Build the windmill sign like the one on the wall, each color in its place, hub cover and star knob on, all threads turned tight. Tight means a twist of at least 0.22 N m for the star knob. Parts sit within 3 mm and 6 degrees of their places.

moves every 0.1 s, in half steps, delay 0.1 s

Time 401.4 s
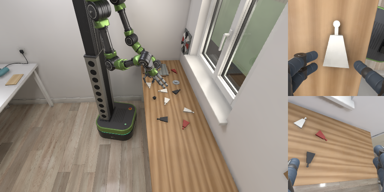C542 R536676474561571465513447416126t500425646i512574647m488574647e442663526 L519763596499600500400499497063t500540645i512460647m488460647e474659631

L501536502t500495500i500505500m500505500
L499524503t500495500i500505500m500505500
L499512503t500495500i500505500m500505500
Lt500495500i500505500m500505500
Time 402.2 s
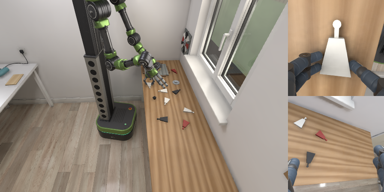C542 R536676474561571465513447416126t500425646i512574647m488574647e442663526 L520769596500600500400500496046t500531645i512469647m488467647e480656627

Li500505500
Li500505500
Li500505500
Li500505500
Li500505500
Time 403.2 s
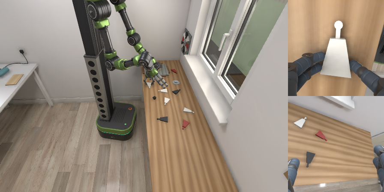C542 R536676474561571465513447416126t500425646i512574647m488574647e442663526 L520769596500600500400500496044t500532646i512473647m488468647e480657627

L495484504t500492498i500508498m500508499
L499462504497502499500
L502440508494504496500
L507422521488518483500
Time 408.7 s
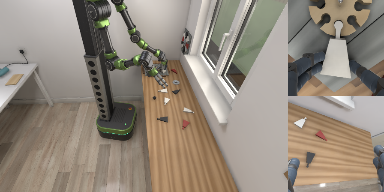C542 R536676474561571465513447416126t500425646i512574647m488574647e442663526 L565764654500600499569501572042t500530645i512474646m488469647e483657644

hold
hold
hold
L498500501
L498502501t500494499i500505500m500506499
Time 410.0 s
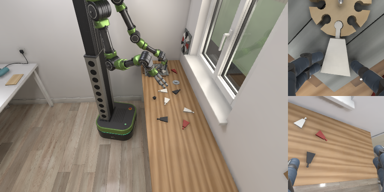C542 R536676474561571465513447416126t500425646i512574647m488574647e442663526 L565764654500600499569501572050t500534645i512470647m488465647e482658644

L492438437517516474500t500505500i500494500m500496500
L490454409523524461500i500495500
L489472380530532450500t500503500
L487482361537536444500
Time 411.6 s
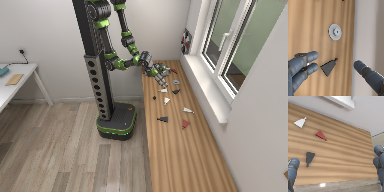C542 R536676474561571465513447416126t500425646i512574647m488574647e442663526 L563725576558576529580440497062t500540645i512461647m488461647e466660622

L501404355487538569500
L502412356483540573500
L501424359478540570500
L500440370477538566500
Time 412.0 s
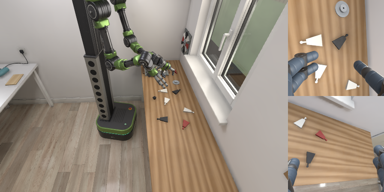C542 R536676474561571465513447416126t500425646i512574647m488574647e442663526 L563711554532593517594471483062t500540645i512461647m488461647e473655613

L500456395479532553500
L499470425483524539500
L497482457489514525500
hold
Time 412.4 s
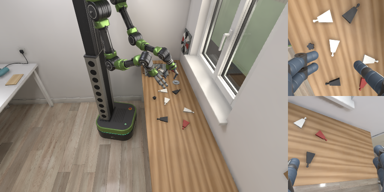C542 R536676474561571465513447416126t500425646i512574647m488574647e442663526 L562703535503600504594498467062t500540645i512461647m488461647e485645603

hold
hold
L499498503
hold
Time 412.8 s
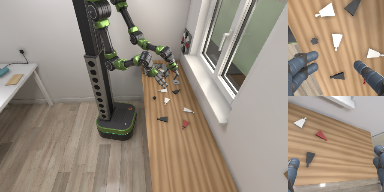C542 R536676474561571465513447416126t500425646i512574647m488574647e442663526 L562702532498600501593502464062t500540645i512461647m488461647e488643601

hold
hold
hold
L497498505
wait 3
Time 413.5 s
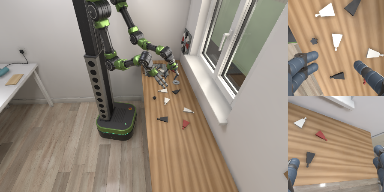C542 R536676474561571465513447416126t500425646i512574647m488574647e442663526 L562702532498600501593502464062t500540645i512461647m488461647e488643601

hold
R499500503 L499500503
R499506503e502508499 L499508503e502508499
R499518503e502520499 L499518503e502518499
R497532503e502534499 L497532503e502534499
R497544503e500546500 L499544503e502544499
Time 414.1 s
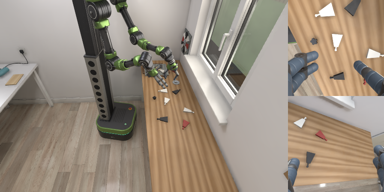C542 R536677474561571465513447416126t500425646i512574647m488574647e442664526 L562703532498600501593502464062t500540645i512461647m488461647e488644601

R499556503e500554500 L499556503e502552499
R499566503e497558503 L499568503e501556497
R499566503e498560501 L499566503e502556499
R499562503e500560500 L499562503e502558499
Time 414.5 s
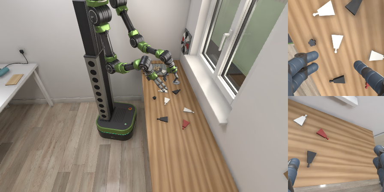C542 R536685474561571465513447416126t500425646i512574647m488574647e441671527 L562712532498600501593502464062t500540645i512461647m488461647e488651601

R499560503e500560500 L497560503e502558499
R499556503e502560499 L497556503e502558499
R499556503e502558499 L497558503e502558499
R497558503e500558500 L498558501e501556497
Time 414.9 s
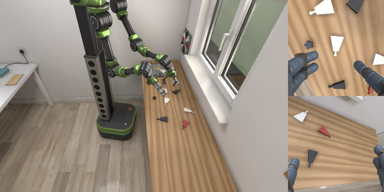C542 R536695474561571465513447416126t500425646i512574647m488574647e441681527 L562722533498600501593502464062t500540645i512461647m488461647e488660602

R497556503e502558499 L498556501e501556497
R497558503e500558500 L499556503e502556499
R498554501e502558499 L499554503e502556499
R499556503e502558499 L499556503e502556499
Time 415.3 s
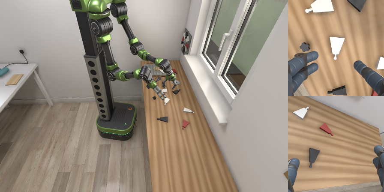C542 R536703474561571465513447416126t500425646i512574647m488574647e441690527 L562730532498600501593502464062t500540645i512461647m488461647e488669601

R499556503e502558499 L499558503e502556499
R499554503e502558499 L499556503e502556499
R499554503e502558499 L499554503e502556499
R499556503e502558499 L499556503e502556499
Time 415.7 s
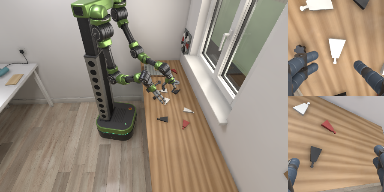C542 R536713474561571465513447416126t500425646i512574647m488574647e441699527 L562740532498600501593502464062t500540645i512461647m488461647e488678601

R499556503e502558499 L499556503e502558499
R499558503e502560499 L499558503e502558499
R498556501e502560499 L499556503e502558499
R498556501e502560499 L499558503e502558499
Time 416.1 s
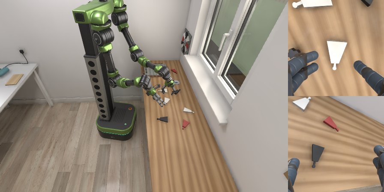C542 R536722474561571465513447416126t500425646i512574647m488574647e441708527 L562749532498600501593502464062t500540645i512461647m488461647e488687601

R498554501e502558499 L498554501e502558499
R499546503e503558497 L498548501e500558500
R499536503e505548496 L498534501e500548500
Re503532497 L499520503e500532500
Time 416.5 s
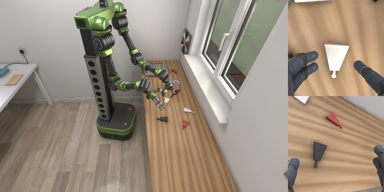C542 R536731474561571465513447416126t500425646i512574647m488574647e441717527 L562757532498600501593502464062t500540645i512461647m488461647e488696601

R499510503
hold
L497502503
hold
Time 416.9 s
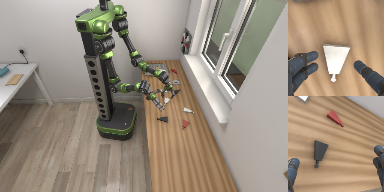C542 R536734474561571465513447416126t500425646i512574647m488574647e442721526 L562760532498600501593502464062t500540645i512461647m488461647e488701601

hold
L498502501
L498508501
L498518501
L496530501499502498500
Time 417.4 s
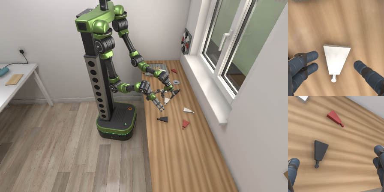C542 R536734474561571465513447416126t500425646i512574647m488574647e442721526 L562760532498600501593502464062t500540645i512461647m488461647e488701601

L497540503
L497544503t500496500i500504500m500504500
L499536503t500495500i500505500m500505500
L499524503t500495500i500505500m500505500
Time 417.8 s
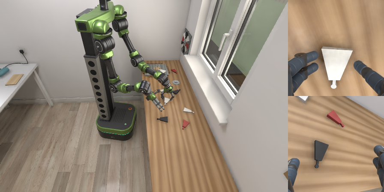C542 R536734474561571465513447416126t500425646i512574647m488574647e442721526 L562766532498600501593502464061t500540645i512462647m488462647e488701601

Lt500495500i500505500m500505500
Lt500495500i500505500m500505500
L497504503t500495500i500505500m500505500
L497504503501500502500t500495500i500505500m500505500
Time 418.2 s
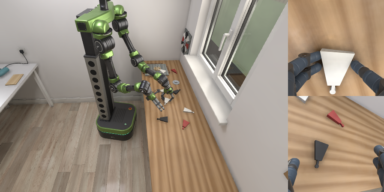C542 R536734474561571465513447416126t500425646i512574647m488574647e442721526 L562769532499600500593501464050t500534645i512468647m488468647e488700601

Lt500501500i500501500m500506500
Lt500501500m500506500
Lm500506500
Lt500498500i500502499m500501499
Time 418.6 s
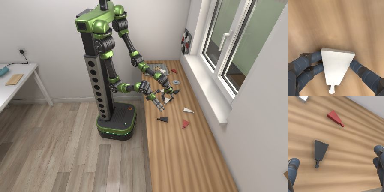C542 R536734474561571465513447416126t500425646i512574647m488574647e442721526 L562769532499600500593501464045t500533645i512469647m488473647e488700601

Lt500494499i500505499m500503499
Lt500491498i500507498m500505498
Lt500490499i500507499m500506499
Lt500491499
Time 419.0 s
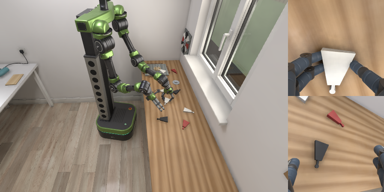C542 R536734474561571465513447416126t500425646i512574647m488574647e442721526 L562769532499600500593501464044t500533645i512470646m488474646e488700601

Lm500506499
L495502504
L495500504
L495494504
L495480504
L496452508500500500500
L496424514499498496500
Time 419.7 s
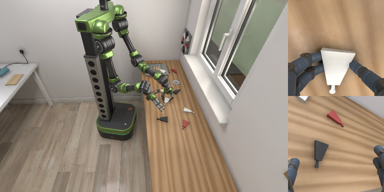C542 R536734474561571465513447416126t500425646i512574647m488574647e442721526 L562768532498600501593502464043t500532645i512470647m488474647e488700601

L489412539500490485500
L482418569499484471500
L470444608498474454500
L464466642496468441500
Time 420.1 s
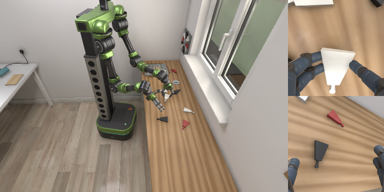C542 R536734474561571465513447416126t500425646i512574647m488574647e442721526 L561757536504600500594496467043t500532645i512470647m488474647e483705606

L457486665492462431500
L456494676489462428500
L455498680486462429500
L455500680482464432500
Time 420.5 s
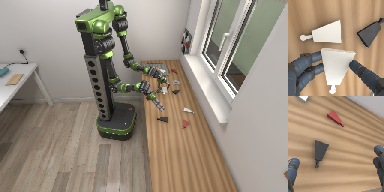C542 R536734474561571465513447416126t500425646i512574647m488574647e442721526 L556753559536593501592465485043t500532645i512470647m488474647e464719626

L458502682482464445500
L458502682482464457500
L460500681481466475500
L461500679481466485500
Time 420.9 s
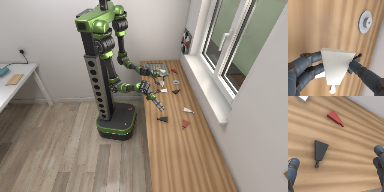C542 R536734474561571465513447416126t500425646i512574647m488574647e442721526 L551753583561580502579439504043t500532645i512470647m488474647e444722648

L463500678480466492500
L462500676480464496500
L463500674480466504500
L464498669479466513500
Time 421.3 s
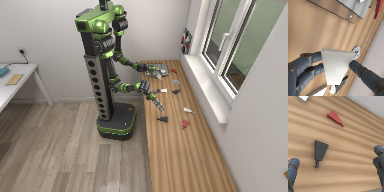C542 R536734474561571465513447416126t500425646i512574647m488574647e442721526 L545753614567574505571435527043t500532645i512470647m488474647e428720660

L467498664479466526500
L469496657478468535500
L472496654477468545500
L473494652477468552500
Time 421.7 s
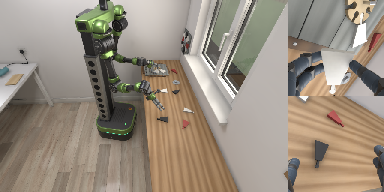C542 R536734474561571465513447416126t500425646i512574647m488574647e442721526 L540753640557582508570447547043t500532645i512470647m488474647e415716657

L474494653477466558500
L472494656478466562500
L474500653482466561500
L475506643485470557500
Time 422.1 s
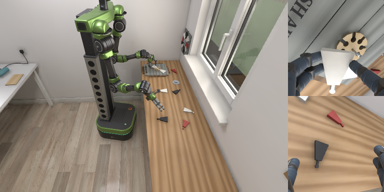C542 R536734474561571465513447416126t500425646i512574647m488574647e442721526 L535753663530595504572474565043t500532645i512470647m488474647e421719644

L479524612490476547500
L483540579492482534500
L489544545
L495538523499494511500
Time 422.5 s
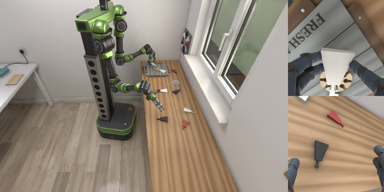C542 R536734474561571465513447416126t500425646i512574647m488574647e442721526 L532756682504600499566498575043t500532645i512470647m488474647e439722643

hold
hold
L500504500
hold
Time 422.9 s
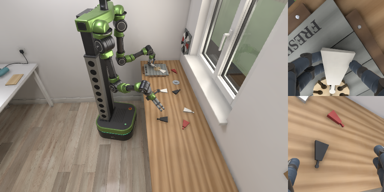C542 R536734474561571465513447416126t500425646i512574647m488574647e442721526 L531761685499600499564502577043t500532645i512470647m488474647e441722643

R498498501
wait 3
L497500499
hold
hold
L499502498499500498500
L499504498
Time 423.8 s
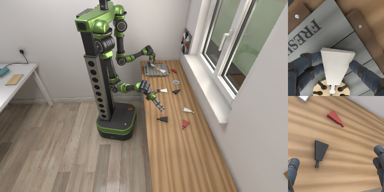C542 R536734474561571465513447416126t500425646i512574647m488574647e442721526 L531761685499600499564502577043t500532645i512470647m488474647e441722643

L499506498
L497508499
L498508501
L498508501502500499500
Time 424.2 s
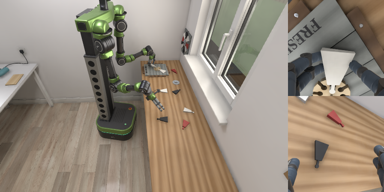C542 R536734474561571465513447416126t500425646i512574647m488574647e442721526 L531762684500600499564501577043t500532645i512470647m488474647e440722643

hold
L497504499
L496502501
hold
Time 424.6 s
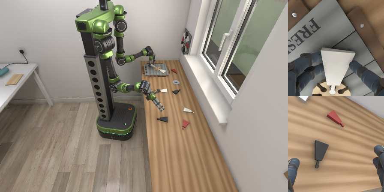C542 R536734474561571465513447416126t500425646i512574647m488574647e442721526 L531763684500600499564501577043t500532645i512470647m488474647e440722643

L499502503
hold
L500502500
L498502501
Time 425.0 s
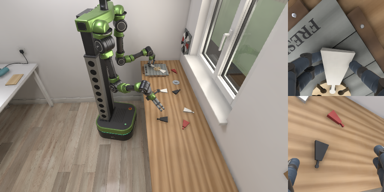C542 R536734474561571465513447416126t500425646i512574647m488574647e442721526 L531764684500600499564501577043t500532645i512470647m488474647e440722643

hold
hold
hold
L498502501
L498504501t500494499i500506499m500504499
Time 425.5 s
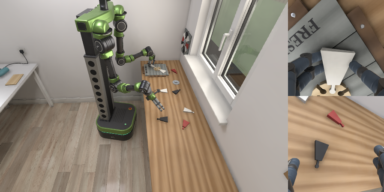C542 R536734474561571465513447416126t500425646i512574647m488574647e442721526 L531764685500600499564500577043t500532645i512470647m488474647e440722643

L498506501t500498500i500502500m500501500
Lt500501500i500499500m500499500
Lt500502500i500498500m500498500
Lt500503500i500497500m500497500
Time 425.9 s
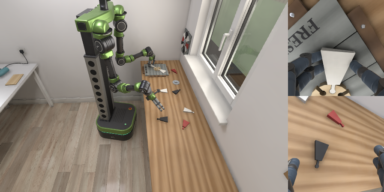C542 R536734474561571465513447416126t500425646i512574647m488574647e442721526 L531765685500600499564501577045t500533645i512469647m488473647e439722643

L499490498t500504500i500496500m500496500
L499476498499500498500t500502500i500497500m500493500
L508450498501502491500
L517428494505504482500t500502500i500497500m500493500
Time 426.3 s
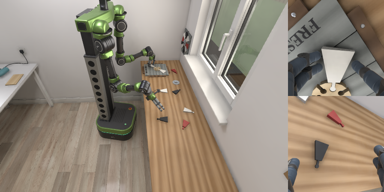C542 R536734474561571465513447416126t500425646i512574647m488574647e442721526 L531763684500600499564500577053t500536645i512465647m488468647e440722643

L546416485511510463500t500504500i500495500m500494500
L576416475516518446500t500504500m500495500
L613436466522524436500
L640456459526528437500
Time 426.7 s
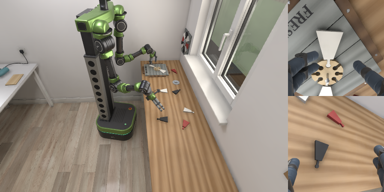C542 R536734474561571465513447416126t500425646i512574647m488574647e442721526 L539751682519598505566483573061t500540645i512461647m488461647e438722643

L657478454525530452500
L665490451520532470500
L667494452513532496500
L666500455507530517500
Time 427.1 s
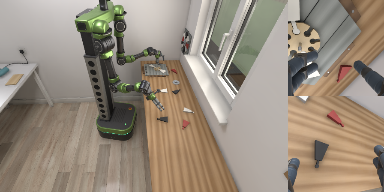C542 R536734474561571465513447416126t500425646i512574647m488574647e442721526 L563747676543589511570459559063t500540645i512460647m488461647e441722645

L663512458502530537500
L655526460494528554500
L634546465491526562500
L609558473487520563500
